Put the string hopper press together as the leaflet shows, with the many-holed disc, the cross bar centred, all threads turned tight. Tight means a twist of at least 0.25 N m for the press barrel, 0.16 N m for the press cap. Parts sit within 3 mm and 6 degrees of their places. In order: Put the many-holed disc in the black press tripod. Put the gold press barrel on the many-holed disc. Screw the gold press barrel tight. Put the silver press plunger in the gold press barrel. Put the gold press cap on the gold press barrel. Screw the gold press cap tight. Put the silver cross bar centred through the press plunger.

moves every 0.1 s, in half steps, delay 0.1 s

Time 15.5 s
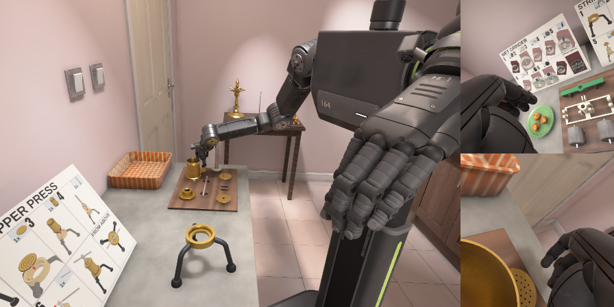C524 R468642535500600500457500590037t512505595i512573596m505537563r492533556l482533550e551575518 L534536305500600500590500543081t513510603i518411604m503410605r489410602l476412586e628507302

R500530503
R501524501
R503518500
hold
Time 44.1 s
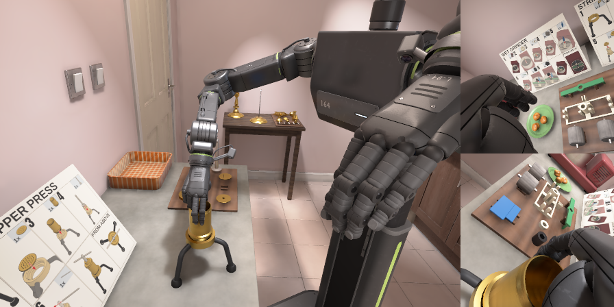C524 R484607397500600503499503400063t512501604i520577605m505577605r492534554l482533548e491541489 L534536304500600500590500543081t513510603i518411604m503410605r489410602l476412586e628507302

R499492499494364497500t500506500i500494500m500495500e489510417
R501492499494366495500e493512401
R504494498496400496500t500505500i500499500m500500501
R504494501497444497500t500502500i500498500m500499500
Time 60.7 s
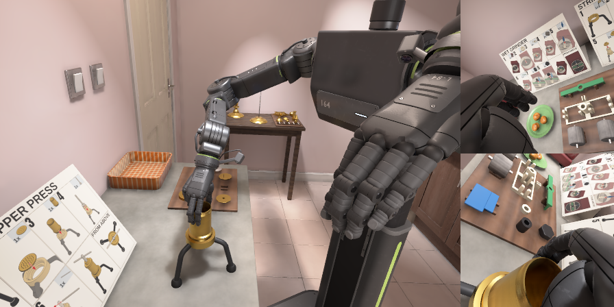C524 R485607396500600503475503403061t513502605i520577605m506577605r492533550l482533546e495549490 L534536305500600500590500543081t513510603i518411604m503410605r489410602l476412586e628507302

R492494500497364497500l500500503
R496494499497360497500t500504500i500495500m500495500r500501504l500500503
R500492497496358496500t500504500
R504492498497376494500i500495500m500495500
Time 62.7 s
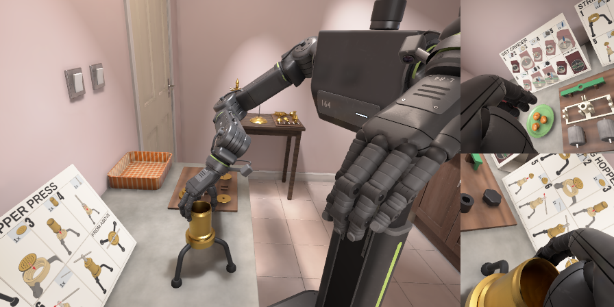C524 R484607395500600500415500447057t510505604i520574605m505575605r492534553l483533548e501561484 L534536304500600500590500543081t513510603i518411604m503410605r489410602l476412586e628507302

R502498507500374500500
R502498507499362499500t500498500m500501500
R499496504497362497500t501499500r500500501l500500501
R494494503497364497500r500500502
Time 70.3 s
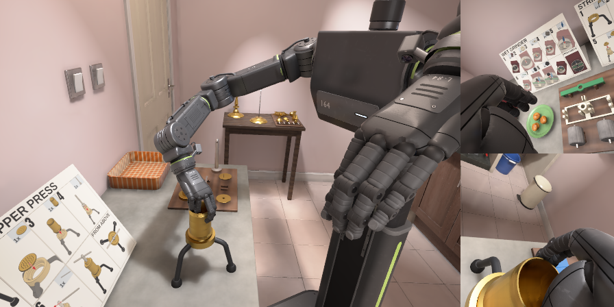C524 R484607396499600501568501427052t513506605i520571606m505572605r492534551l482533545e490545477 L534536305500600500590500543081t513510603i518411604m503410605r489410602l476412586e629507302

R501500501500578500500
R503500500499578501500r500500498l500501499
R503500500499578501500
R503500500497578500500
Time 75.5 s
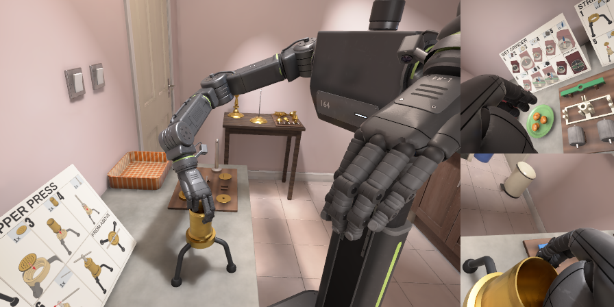C524 R484607396500600500562500421055t510504604i520572605m504571605r492533548l482534543e490544481 L534536304500600500590500543081t513510603i518411604m503410605r489410602l476412586e629508302

R503498503500490500500t501499500i500503500m500503500
R503500503500490500500t502496500i500505500m500506500r500500501l500500501
Rt502496500i500503500m501505500r499501504l501499502
R500500503l500499504
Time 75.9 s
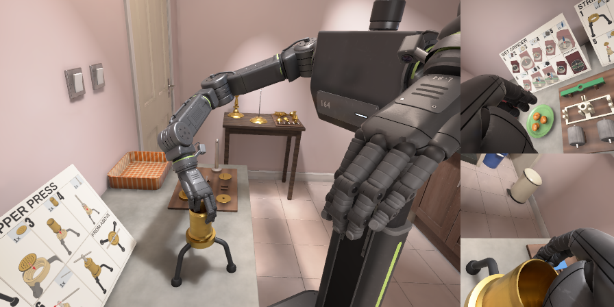C524 R484607396500600500566500425062t512502604i520577605m504576605r492533549l482533544e490544479 L534536304500600500590500543081t513510603i518411604m503410605r489410602l476412586e629507302

Rt501499500r500500503
Rt500505500i500496500m500496500r500500504l500500504
Rt500506500i500495500m500495500
Rt500506500m500495500
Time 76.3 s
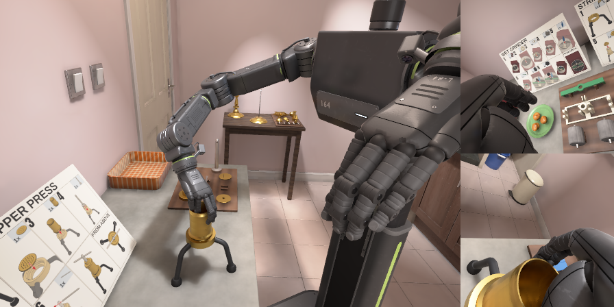C524 R484607396500600500567500426059t513503604i520574605m505575605r492534554l482533549e490544479 L534536304500600500590500543081t513510603i518411604m503410605r489410602l476412586e629507302

Rt500502500i500495500m500495500
Rt499500500i500495500m500495500
Ri500495500m500495500
Rt500509500i500497500m500497499
Rt501523498i500492499m500492498r500500498l500501498
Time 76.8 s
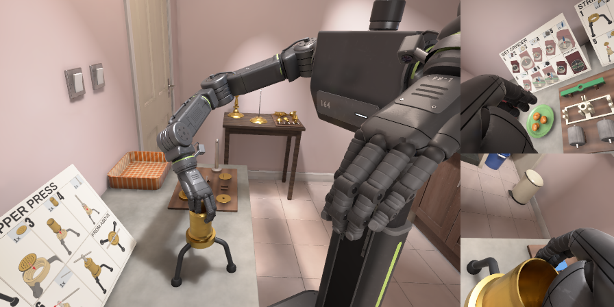C524 R484607396500600500567500426055t513503604i520570605m505571605r492534555l482533550e490544479 L534536304500600500590500543081t513510603i518411604m503410605r489410602l476412586e629507302

Rt502534495i499487499m500487497l501500498
Rt502535493i499485498m500486496r500500497l501500498
Rt502534493i498483498m500483496l501500498
Rr500500498
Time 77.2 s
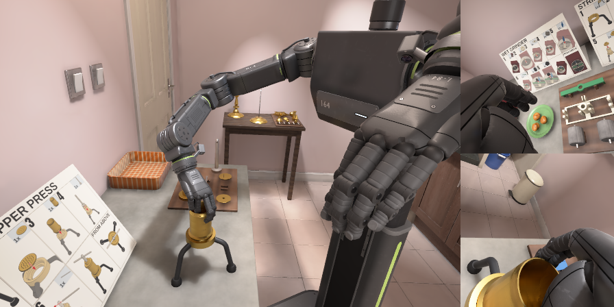C524 R484607396500600500567500425051t513507605i520570605m505570605r492534553l483533548e490544479 L534536304500600500590500543081t513510603i518411604m503410605r489410602l476412586e628507302

Rr500500498l500500498
Rr500500498l500500498
hold
Rr500500498l500500498
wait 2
R501498501500506500500r500501499l500501499
R501498501500510500500
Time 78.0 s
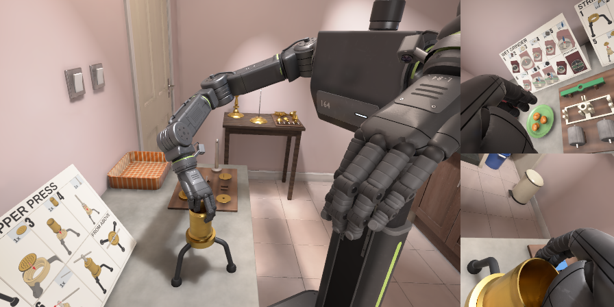C524 R484607396500600500567500425050t513506605i520569605m505570605r492534549l482533544e490544479 L534536304500600500590500543081t513510603i518411604m503410605r489410602l476412586e628507302

R501498501500514500500
R501498501500514500500
R501498501500516500500r499501499l500501500
R501498501500516500500
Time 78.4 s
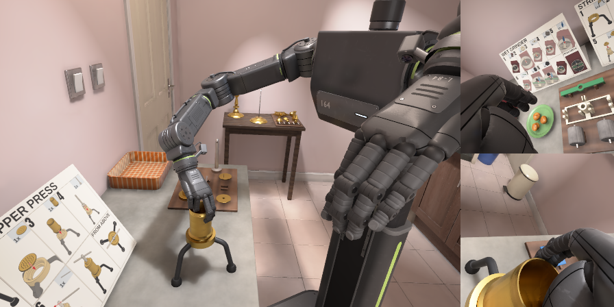C524 R484607396500600501561500421050t511506605i520569605m506570605r492535548l482534543e490544481 L534536304500600500590500543081t513510603i518411604m503410605r489410602l476412586e628507302

R501498501500516500500t506534492
R501498501499516499500
R501498501499514501500
R501498501499512501500t509534492r500501499
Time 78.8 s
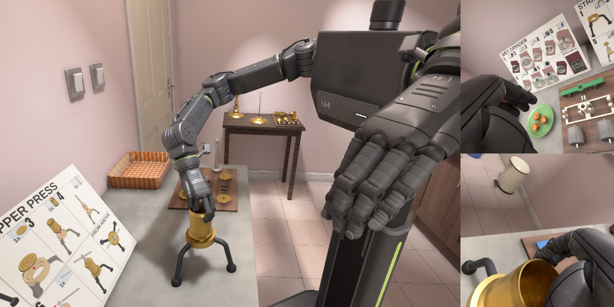C524 R484607396500600500554500416050t508507604i521569606m506570605r491535547l482535543e490544483 L534536304500600500590500543081t513510603i518411604m503410605r489410602l476412586e628507302

hold
R500498500500508500500t511534493
R500498500500508500500
R501498501500508500500t512534492m498483496
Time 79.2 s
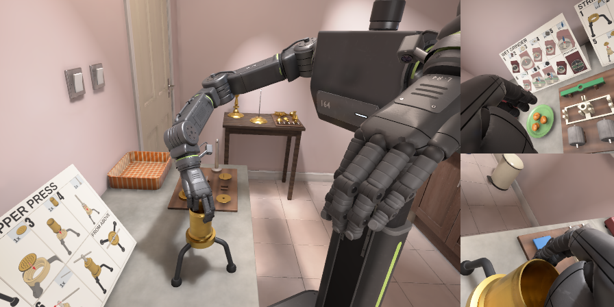C524 R484607396500600500551500414050t509506604i521569606m507570605r491536547l482535543e491544483 L534536304500600500590500543081t513510603i518411604m503410605r489410602l476412586e628507302

hold
Rt513535492
R501498501500500500500
hold
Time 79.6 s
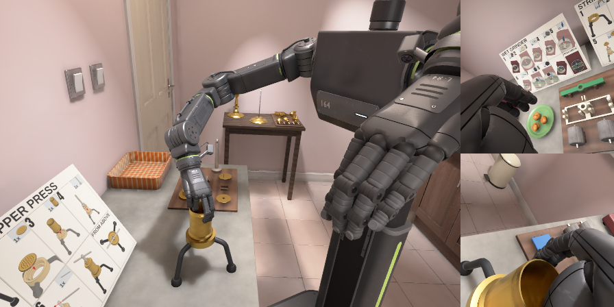C524 R484607396500600500549500413050t511507604i521568606m506570605r491536547l482535543e491544484 L534536304500600500590500543081t513510603i518411604m503410605r489410602l476412586e628507302

hold
hold
hold
R501498501500494500500t509531494i497486498m498484497
R501498501500484500500t504514499i499494499m499493499
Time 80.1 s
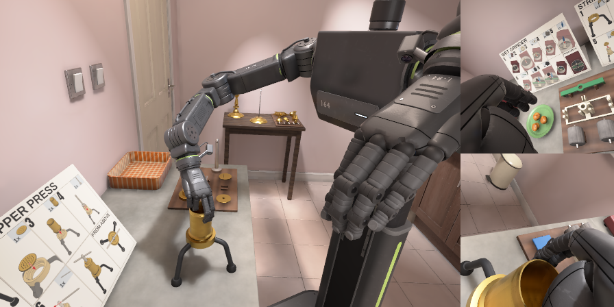C524 R484607396500600500551500414050t513507604i521568606m506570605r491536547l482535543e491544484 L534536304500600500590500543081t513510603i518411604m503410605r489410602l476412586e628507302

R501498501500482500500t499500500i501500500m501500500
R501498501500484500500t499499500i501501500m501501500
Rt499499500i500502500m501502500
R502492504t499499500i500502500m500503500
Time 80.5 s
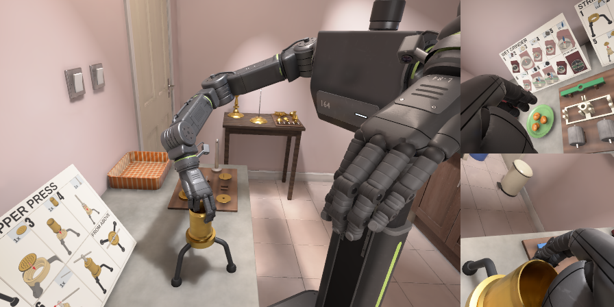C524 R484607396500600500560500420055t513504604i521570605m506572605r491536547l482535543e490544481 L534536304500600500590500543081t513510603i518411604m503410605r489410602l476412586e629507302

R502466504500504500500t499497500i500504500m500504500
R502442510500512500500t499501500i499497500m499497500r500497509l501498507
R502434542499518501500t500501500i499495500m499490500
R505444580500524500500t500501500i499491500m499489500
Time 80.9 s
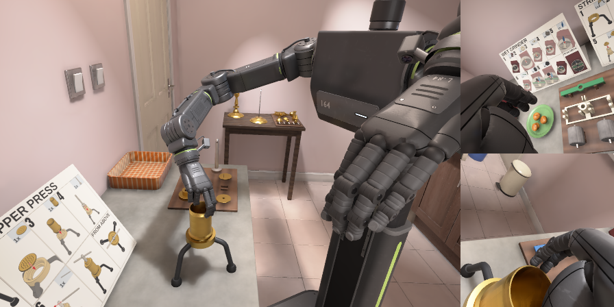C524 R484601397500600500557500418056t512502604i520571606m506572605r491534551l482533546e490542483 L534536304500600500590500543081t513510603i518411604m503410605r489410602l476412586e629507302

R505466616500526500500i500495500m500495500r500500502l500500502e526464619
R507484634499526499500t500502500i500499500e541468627
R508498643499524499500t501515499i499495499m500495498r500501499l500500499e552466627
R508504645500524497500t500503500i500498500m500498500r500501500l500499500
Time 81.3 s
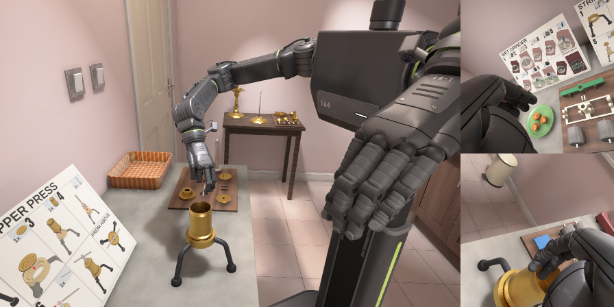C524 R485596418499600499542500409045t513507604i520564605m505564605r491534555l482533550e496535507 L534536305500600500590500543081t513510603i518411604m503410605r489410602l476412586e629507302

R508506645501524499500t500505500l500500501
R506506644501524499500t500502500r500500501l500500501
R508506643501522499500t501515498i500494499m500494498r500500499l500501499
R508506643501522499500t500502500i500500499m500500499r500499500l500500499
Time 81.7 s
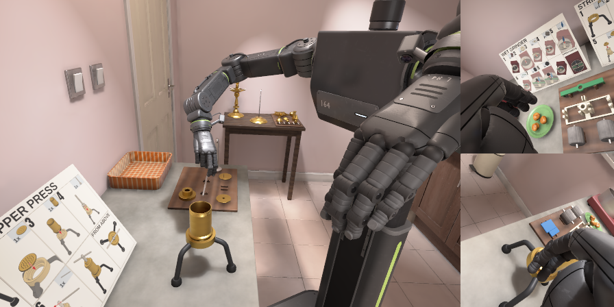C524 R486597442500600499529500404034t513514604i520562605m505562605r492534555l482533550e509528526 L534536305500600500590500543081t513510603i518411604m503410605r489410602l476412586e628507302

R508506643501524499500t500503500i500499500m500499500
R508506643500524500500t499497501i500503501m500503501
R508506643500524500500m500502501
R508504643501524499500i500501500
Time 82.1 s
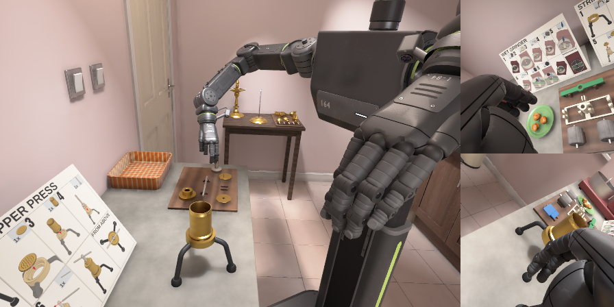C524 R487598463500600499518499402033t513516604i520562605m505561605r492533555l482533550e519521535 L534536305500600500590500543081t513510603i518411604m503410605r489410602l476412586e628507302

R508504643503524500500
R506504641503524500500
R505506643501524501500e563464523
R506506641500524500500e559474519
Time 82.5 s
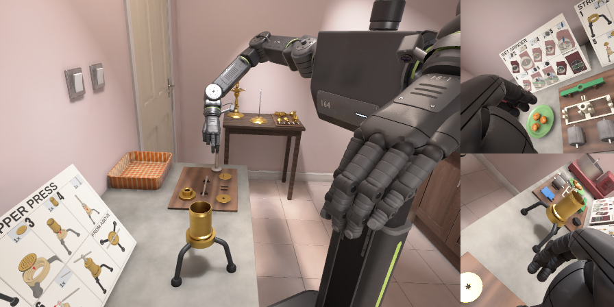C524 R488599489500600500502500400034t513516605i520562605m505563605r492533555l482533550e535510543 L534536305500600500590500543081t513510603i518411604m503410605r489410602l476412586e628507302

R508506643500524500500
R509504641500524500500
R508504643501524499500
R507504640501524499500
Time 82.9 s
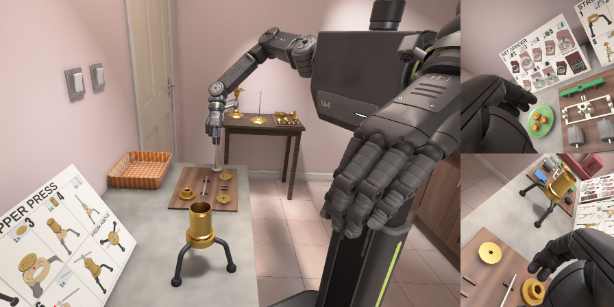C524 R489600510500600499490499401034t513516605i520562605m505563605r492533555l482533550e541507545 L534536305500600500590500543081t513510603i518411604m503410605r489410602l476412586e628507302

R507504631503522500500e529510507
R506504617501520501500e530524509
R505504592501514501500e526530507
R506502568500512500500e520524505
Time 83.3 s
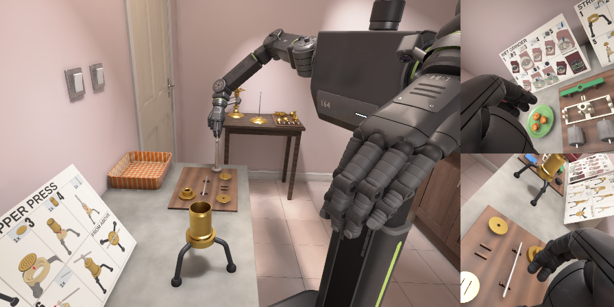C524 R489600532500600499477499403034t513516605i520562605m505563605r492533555l482533550e547509546 L534536305500600500590500543081t513510603i518411604m503410605r489410602l476412586e628507302

R505500539e511514502
hold
hold
hold
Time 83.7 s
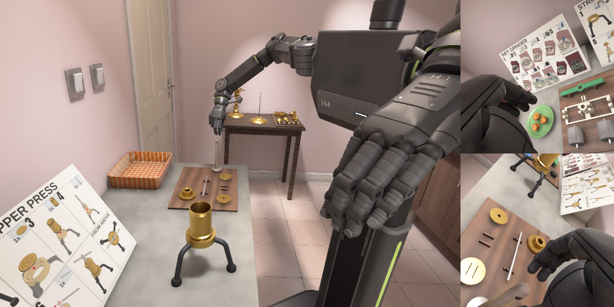C524 R490601538500600499473499404034t513516605i520562605m505563605r492533555l482533550e549512547 L534536305500600500590500543081t513510603i518411604m503410605r489410602l476412586e628507302

hold
R503500500
R503500500500504500500
R500502497500528500500e527502503
R498504496501554501500e551508506
R498504493501574501500
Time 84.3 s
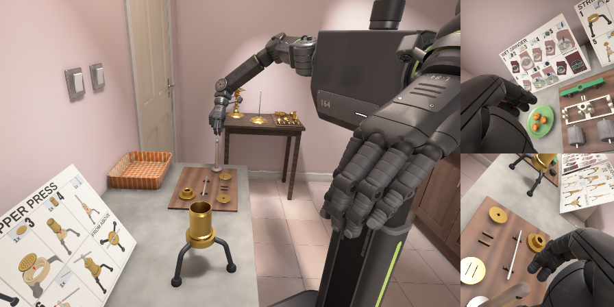C524 R490601538500600500466500406034t513516605i520562605m505563605r492533555l482533550e552512547 L534536305500600500590500543081t513510603i518411604m503410605r489410602l476412586e628507302

R498504493500584500500e561500504
R497506492499586501500
R497506492499588501500
R497508492500586503500e511462497
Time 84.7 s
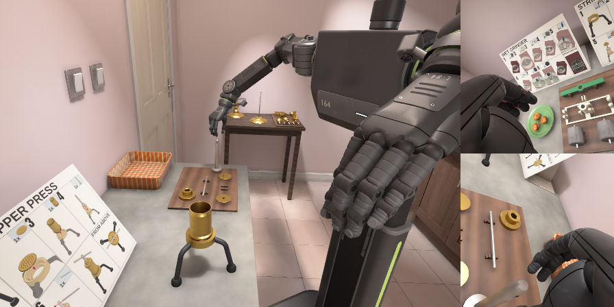C524 R489602537500600500427500432034t513516605i520562605m505563605r492533555l482533550e561511548 L534536305500600500590500543081t513510603i518411604m503410605r489410602l476412586e628507302

R497506494501586501500e481446494
R495510493501580501500
R497514492500570503500
R498530493499548501500e423470486
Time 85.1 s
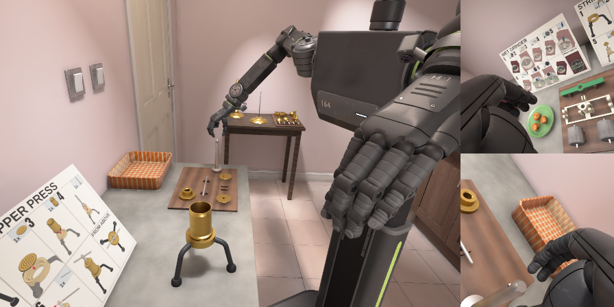C524 R488604536500600501403501475034t513516605i520562605m505563605r492533555l482533550e555501546 L534536305500600500590500543081t513510603i518411604m503410605r489410602l476412586e628507302

R498544496e443508494
R500548497e463526499
R500542500t500503500i500497500m500497500e482532502
R503526500t500506500i500495500m500495500e490524502
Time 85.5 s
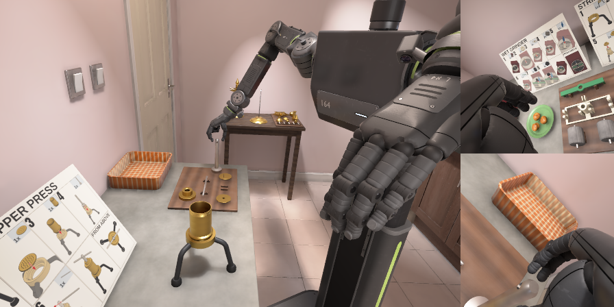C524 R487610535500600500400500490034t513516605i520562605m505563605r492533555l482533550e548502545 L534536305500600500590500543081t513510603i518411604m503410605r489410602l476412586e628507302

Ri500495500m500495500e499510501
Rt500505500i500495500m500495500
Rt500505500i500495500m500495500
Ri500495500m500495500
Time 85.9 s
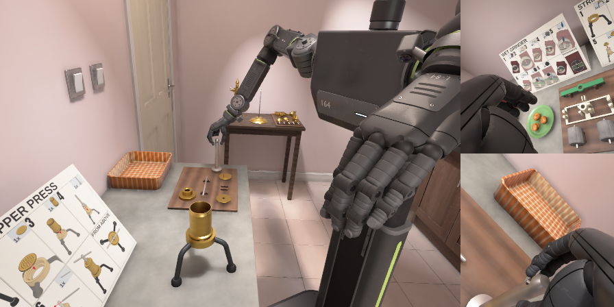C524 R487613535500600500400500490023t513521605i520557605m505557605r492533555l482533550e547505546 L534536305500600500590500543081t513510603i518411604m503410605r489410602l476412586e628507302

Rt500504500i500495500m500495500
Rt500505500i500495500m500495500
Rt500505500i500495500m500495500
Rt500501499i500498499m500499499
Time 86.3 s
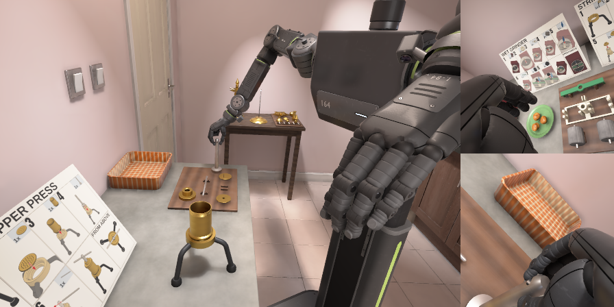C524 R487613535500600500401500490013t513526605i520551606m505551606r492533555l482533550e547505546 L534536305500600500590500543081t513510603i518411604m503410605r489410602l476412586e628507302

Rt501508497i499496498m500497498r500501499
Rt501515494i498493497m500494496r500500498l501500498
Rt502519493i498491497m500492496r500500497
hold
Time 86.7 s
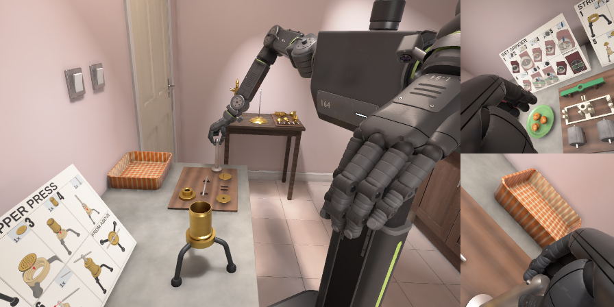C524 R487613535500600500401500490010t513527604i520551605m506550605r492533554l482533548e547505546 L534536305500600500590500543081t513510603i518411604m503410605r489410602l476412586e628507302

Rt502517494r500500498l501500498
Rr500500498
Rr500500498l500500498
hold
Rr500500498l500500498
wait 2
R503498497m499492497r500501498l500501499
hold
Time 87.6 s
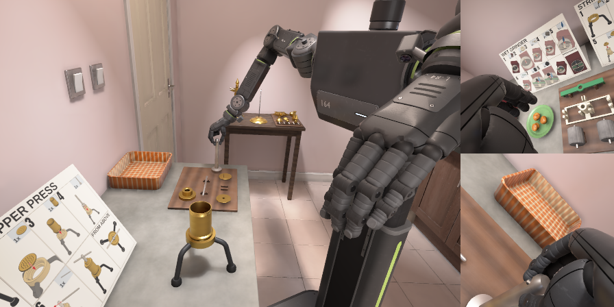C524 R487613535500600500401500490010t513527604i520551605m506550605r492533549l482533544e547505546 L534536305500600500590500543081t513510603i518411604m503410605r489410602l476412586e628507302

hold
hold
R503498500
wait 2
R503470500500492500500
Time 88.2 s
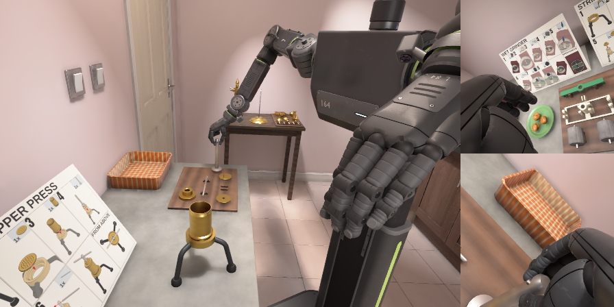C524 R488613535500600500401500490010t513527604i520551605m505550605r492534548l482534544e547505546 L534536305500600500590500543081t513510603i518411604m503410605r489410602l476412586e628507302

R501442496500482500500
R500418476501468501500
R501412449501460501500
R501422416500454500500
